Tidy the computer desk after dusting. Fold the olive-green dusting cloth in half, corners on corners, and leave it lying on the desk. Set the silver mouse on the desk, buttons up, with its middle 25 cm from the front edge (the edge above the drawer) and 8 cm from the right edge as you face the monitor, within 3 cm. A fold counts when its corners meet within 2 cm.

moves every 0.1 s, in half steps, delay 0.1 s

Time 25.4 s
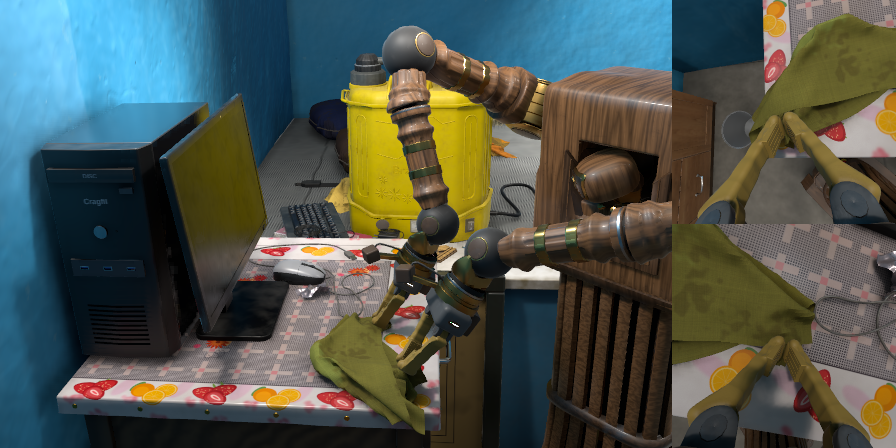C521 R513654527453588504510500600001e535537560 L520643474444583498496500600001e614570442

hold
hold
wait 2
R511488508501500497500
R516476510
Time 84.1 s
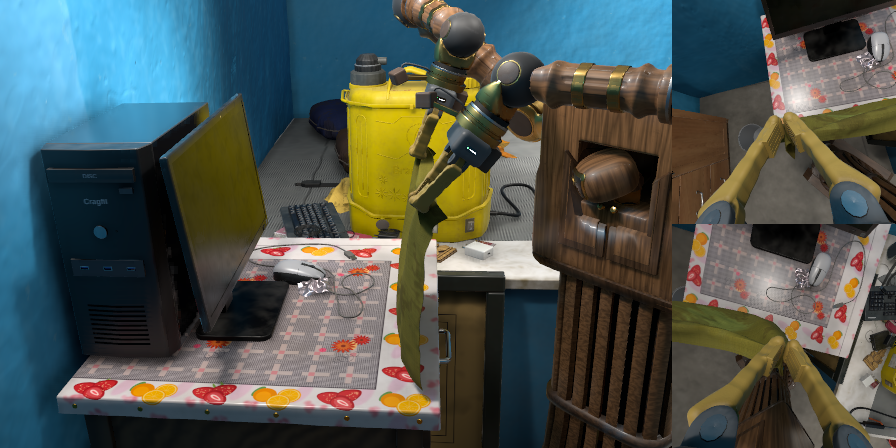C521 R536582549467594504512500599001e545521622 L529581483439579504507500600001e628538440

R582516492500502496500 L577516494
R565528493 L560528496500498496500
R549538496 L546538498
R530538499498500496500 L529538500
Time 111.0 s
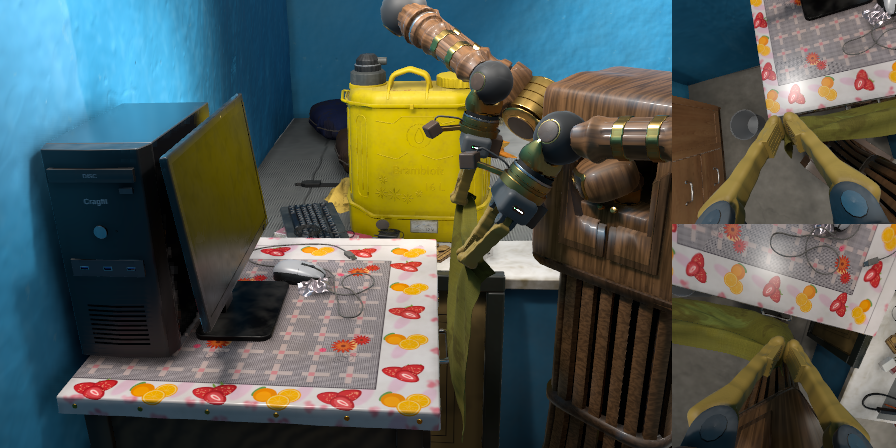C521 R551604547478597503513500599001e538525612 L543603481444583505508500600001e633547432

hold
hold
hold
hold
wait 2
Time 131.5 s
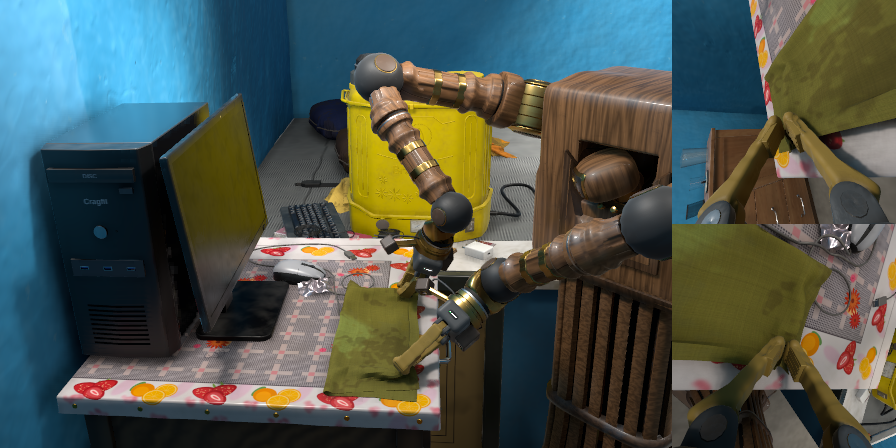C521 R527651552465587535511467594001e522551583 L519650484421551465513569572001e603578457

R502504504480500501500 L501504497544498486500
R502504504479500501500 L501504497548496484500e527508463
R504506503477500502500 L501504497550496483500
R502506504477500502500 L501506497550496483500
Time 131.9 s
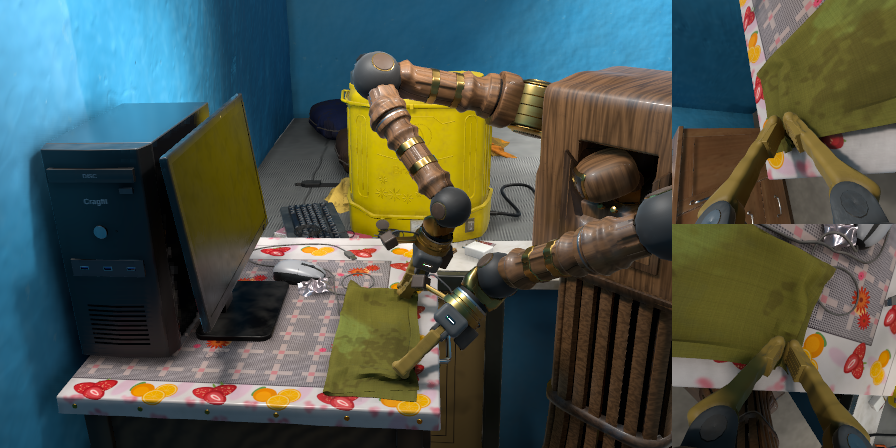C521 R527652552465590526511476597001e522551588 L518651483426563476516551585001e606576452

R504506503477500502500 L501506497550496483500
R502504504477500502500 L502506499550498483500
R504504503479500501500 L504504500548498484500
R504504503480500501500 L504504500544498486500
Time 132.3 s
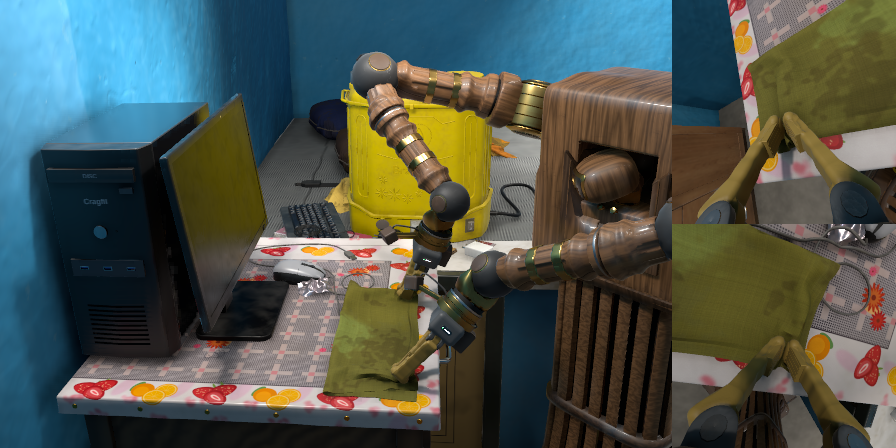C521 R527653552463592515511489599001e521553596 L518653482434574493517525595001e610576447

R504504503483500501531 L505502502539498488537
R504502503487500502500 L505502502527498492500
hold
hold
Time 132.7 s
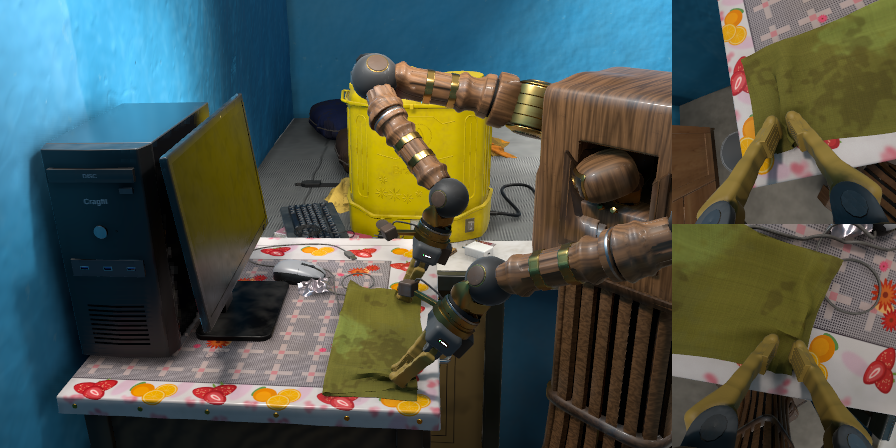C521 R527654552463593506511499599023e521554602 L518653482439579509517503598015e612575444

hold
hold
R502502504 L508502503
R502502508 L507502497
R502500513 L506500490
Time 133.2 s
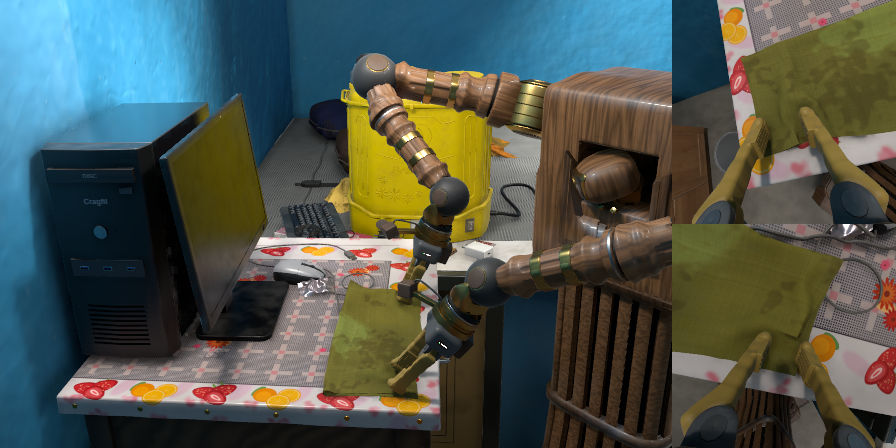C521 R527653552463593504511500599032e522555603 L518653482439579511517500599038e612575444

R502488513 L507488488
R502470510 L513472490e503494496
R503448507e509474518 L528450498e514480487
R504434505 L547436506
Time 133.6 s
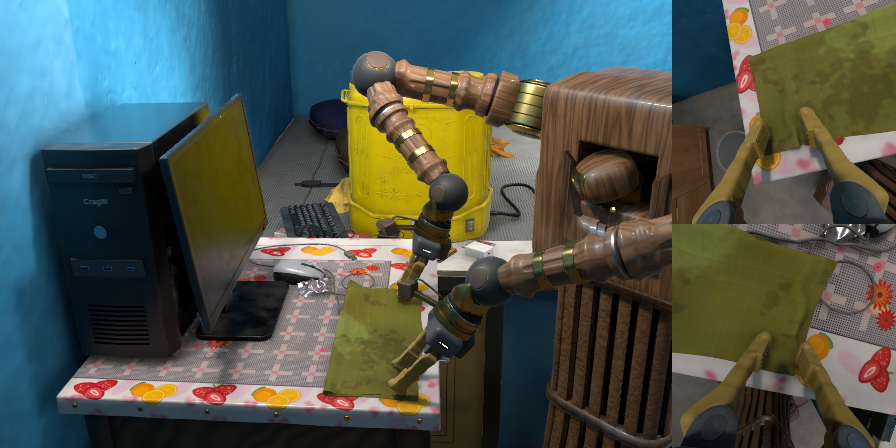C521 R527651553463593504511500599032e522554605 L518651480440579511517500599038e613574443

R504430503500500500500 L561436513
R502434504 L567442515
R502452504 L553460514
L534478510
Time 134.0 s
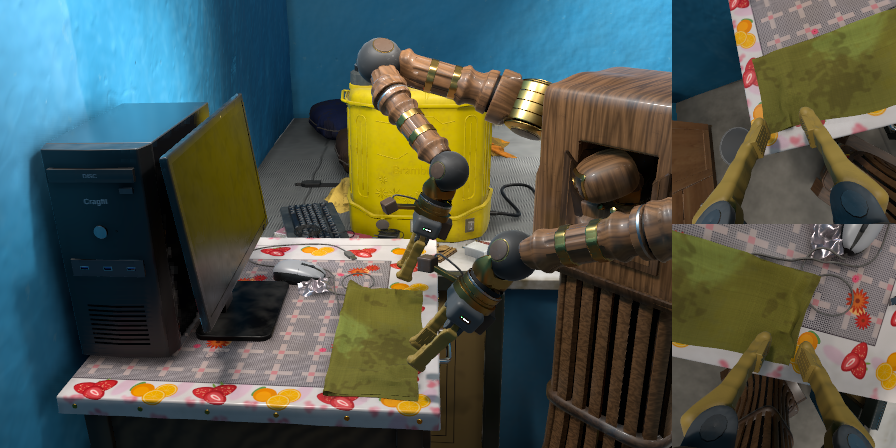C521 R527641553463593504511500599032e525548610 L526641481439579510517500599038e619567438

hold
hold
hold
hold
R473500517499504498540
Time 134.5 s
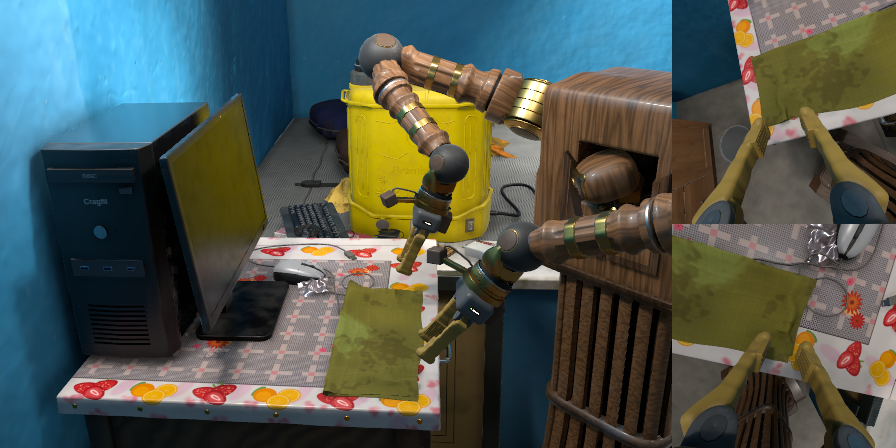C521 R527639553463593504511500599032e526546612 L529639481440579511517500599038e621565437

R442500532500506496540
R407502551499510494538
R386502563499512494500e518530580
R372502570499514494500
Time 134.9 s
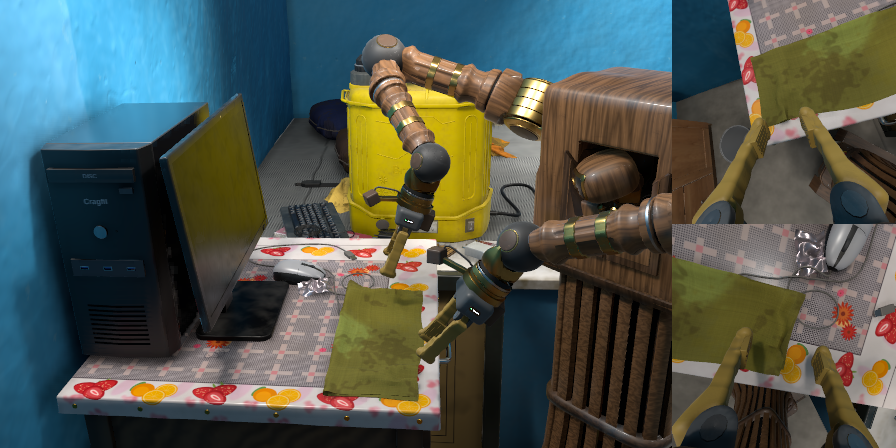C521 R518639558465594505515500599076e528548619 L529639481440579511517500599038e621565437

R367502574499514494500
R365502575499514494500
R365500575500514496500
R367502570500512496500e490510487
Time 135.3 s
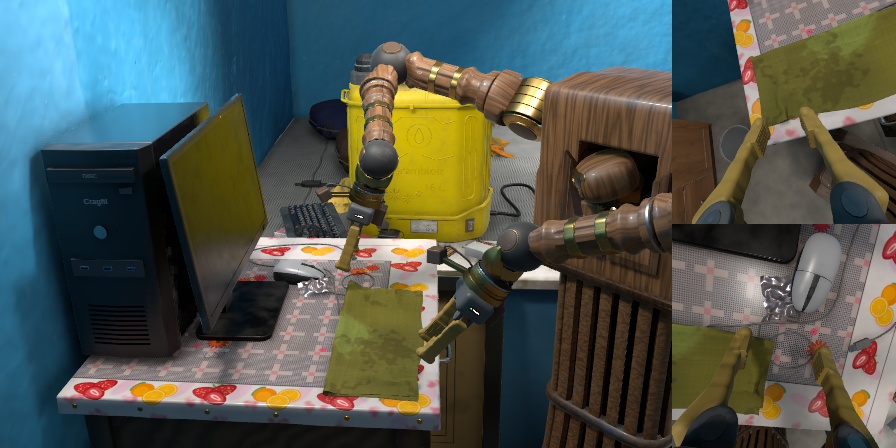C521 R495640570471595507523500597076e533555634 L529639481440579511517500599038e621565437

R374506562e481506469
R396508547500506500500
R422506533
R454502520
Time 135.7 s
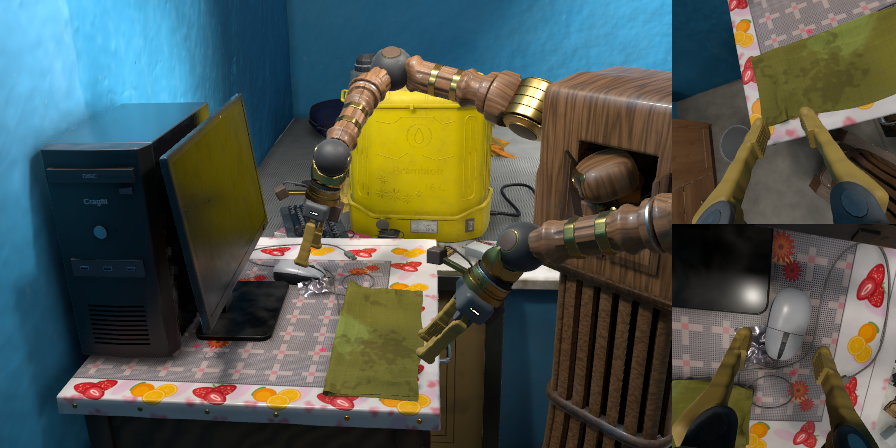C521 R478642578473596508526500596076e533556635 L529639481440579511517500599038e621565437

hold
hold
hold
R504496505500500500500
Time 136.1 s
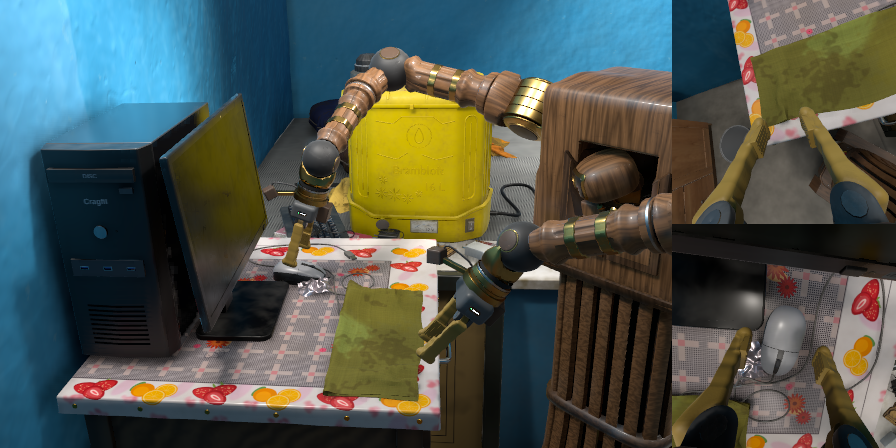C521 R474642579472596508527500596076e532556633 L529639481440579511517500599038e621565437

hold
R504498505
hold
R503512505
R503526505
R503542505
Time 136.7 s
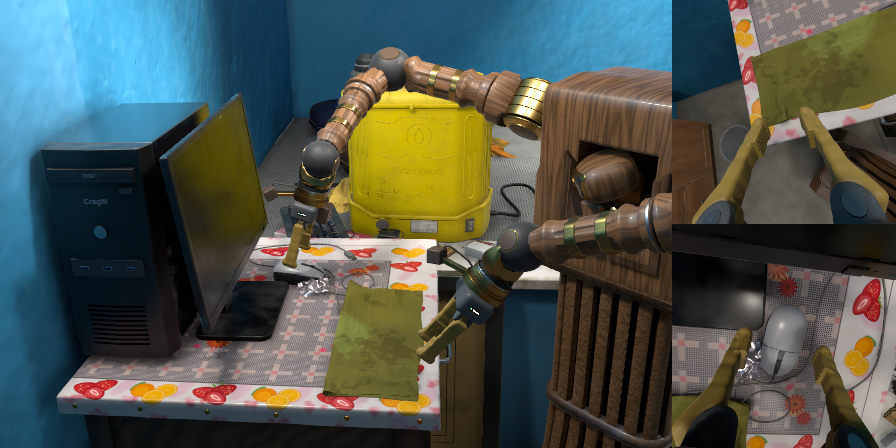C521 R474644579472596508527500596076e531557633 L529639481440579511517500599038e621565437

R504548505
R505542506
R505532506
hold
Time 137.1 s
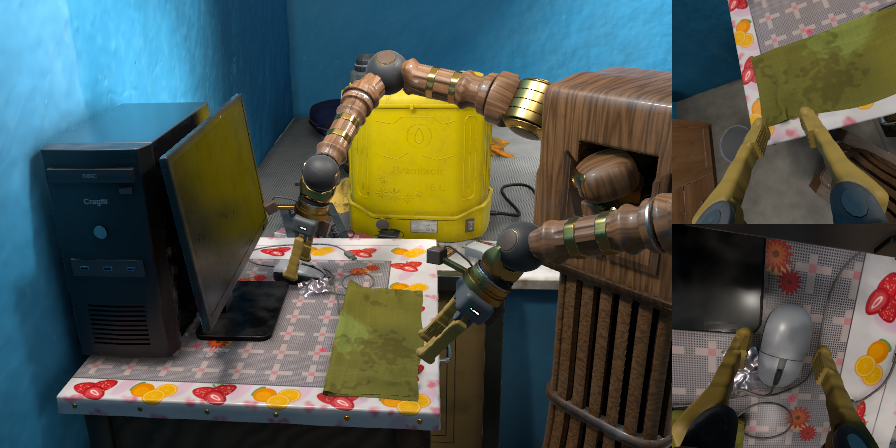C521 R474651579472596508527500596076e529558630 L529639481440579511517500599038e621565437

hold
hold
R504498505500500500474
hold
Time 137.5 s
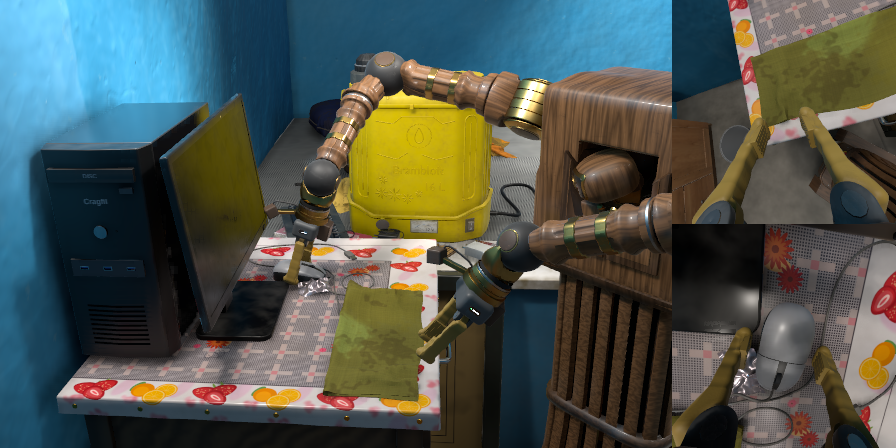C521 R474652579472596508527500596075e529558630 L529639481440579511517500599038e621565437

hold
hold
hold
hold
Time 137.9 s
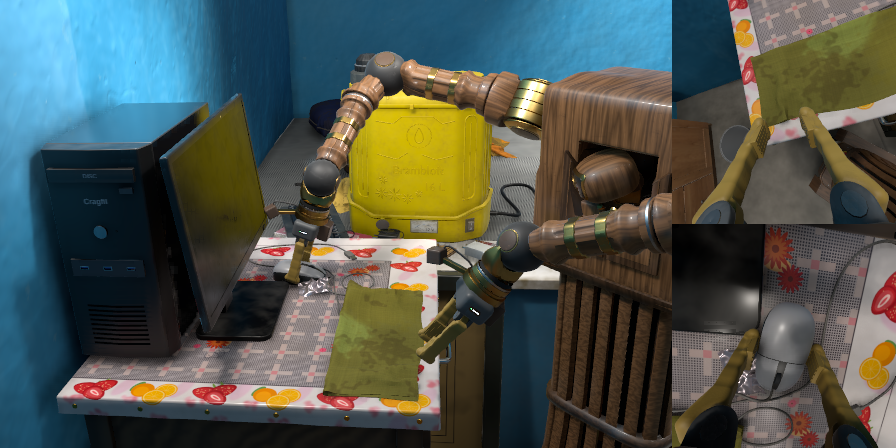C521 R474652579472596508527500596058e529558630 L529639481440579511517500599038e621565437

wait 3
R503480505
R504462509
R508448527e508494512
R516448548e518504533
R525460581e535526563
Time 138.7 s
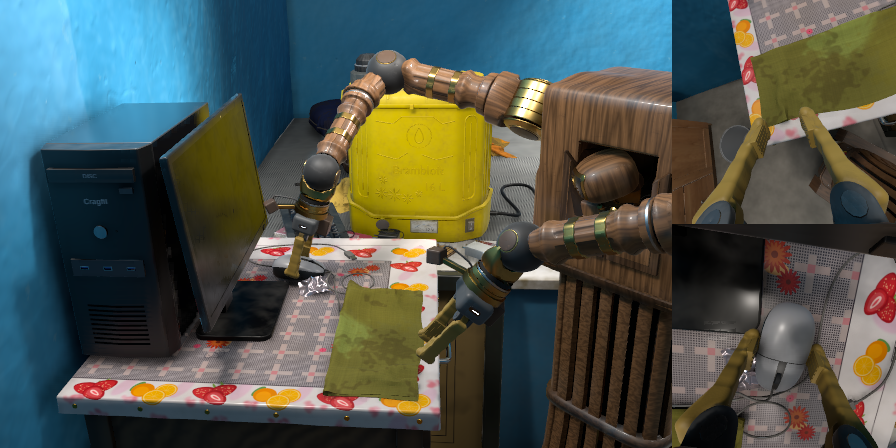C521 R474648580472596507526500596058e531558632 L529639481440579511517500599038e621565437

R533474611e552558586
R540486630e571598599
R541498633 L506500504
R540508621
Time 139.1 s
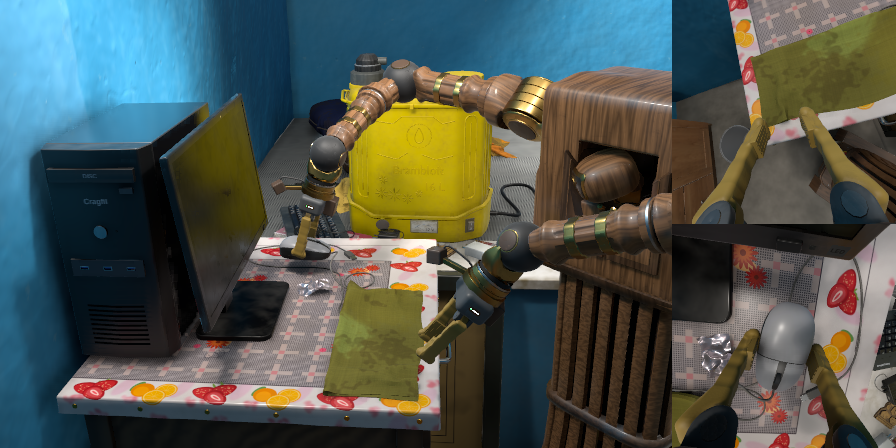C521 R478643593472596507526501597058e542569649 L529639481440579511517500599038e620565437

R535516601
R526524569
R518530542
R510532522e487486495
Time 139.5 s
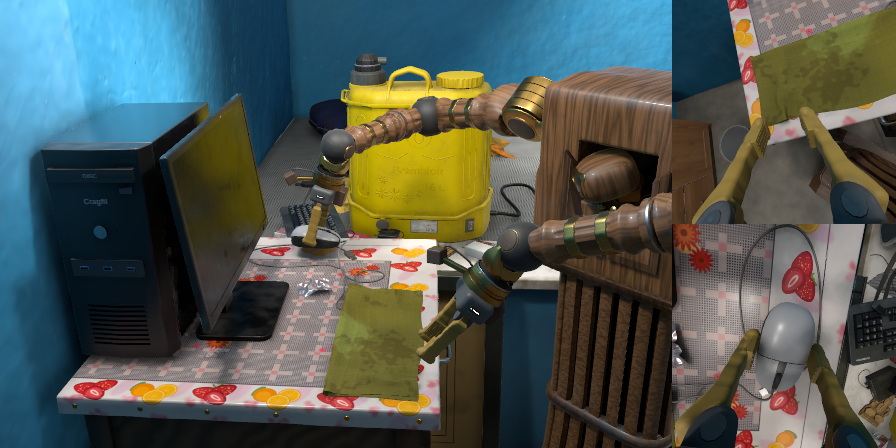C521 R483645610472596507527501596058e557591659 L529639481440579511517500599038e621565437

R507532510500498500500
R506526504
R505518502
R507510501
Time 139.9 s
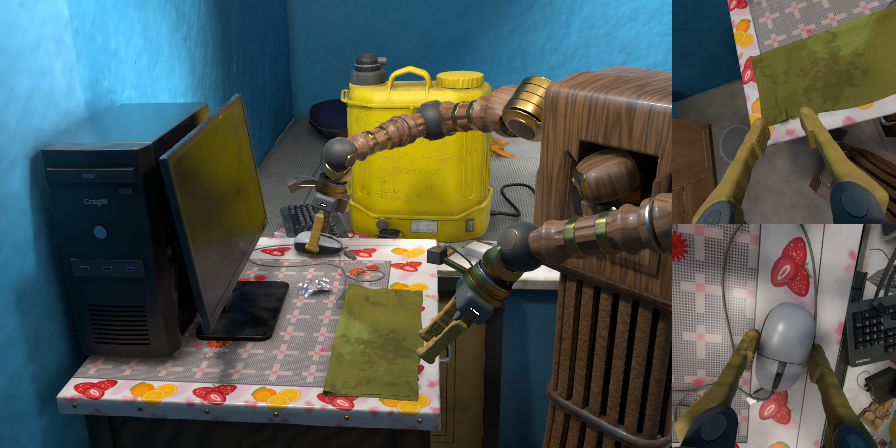C521 R483651612472596508527500596058e558593659 L529639481440579511517500599038e621565437

hold
hold
hold
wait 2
R505498497
